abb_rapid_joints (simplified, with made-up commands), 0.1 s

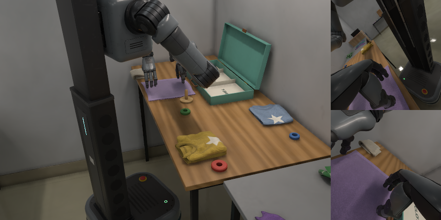R joints 29 29 -66 108 32 -54 9, 432 81 57, 1 0 -100, 40 91 0, 51, tips 17 13 123, 27 80 125, 6 81 124, -16 81 121. L joints -14 52 -27 136 71 -79 -72, 264 156 56, 0 -1 -100, 41 91 -1, 53, tips 17 -12 123, 27 -81 125, 6 -81 125, -16 -81 121. Torso joints 721. Base. Camera -523 -1154 725, 49 72 -48, 81 -58 -5
T_ROB_R: MoveAbsJ [29.5,29.2,-65.7,108.2,32.2,-54.3,9.4], v10, fine, tool0;
T_ROB_R: g_MoveTo 51.2;
T_ROB_R: Set_thumb [16.5,13.0,123.5];
T_ROB_R: Set_index [26.6,80.5,124.7];
T_ROB_R: Set_middle [5.6,80.9,124.5];
T_ROB_R: Set_ring [-15.6,80.7,121.2];
T_ROB_L: MoveAbsJ [-13.7,52.2,-27.0,135.5,71.3,-78.6,-71.7], v10, fine, tool0;
T_ROB_L: g_MoveTo 52.5;
T_ROB_L: Set_thumb [16.8,-12.0,123.5];
T_ROB_L: Set_index [26.6,-80.7,124.8];
T_ROB_L: Set_middle [5.6,-81.4,124.6];
T_ROB_L: Set_ring [-15.6,-81.0,120.6];
Set_torso [721.0];
Set_base [0.0,0.0,0.0];

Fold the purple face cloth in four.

T_ROB_R: MoveAbsJ [28.5,29.4,-66.2,107.2,31.6,-52.7,8.9], v80, fine, tool0;
T_ROB_R: g_MoveTo 51.3;
T_ROB_R: Set_thumb [16.6,12.8,123.5];
T_ROB_R: Set_index [26.4,80.7,124.7];
T_ROB_R: Set_middle [5.6,80.6,124.5];
T_ROB_R: Set_ring [-15.4,80.9,121.2];
T_ROB_L: MoveAbsJ [-13.3,50.6,-28.4,133.7,69.7,-78.5,-72.5], v80, fine, tool0;
T_ROB_L: g_MoveTo 52.8;
T_ROB_L: Set_thumb [16.6,-11.8,123.8];
T_ROB_L: Set_index [26.8,-80.7,124.9];
T_ROB_L: Set_middle [5.6,-81.5,124.1];
T_ROB_L: Set_ring [-15.6,-80.3,120.9];
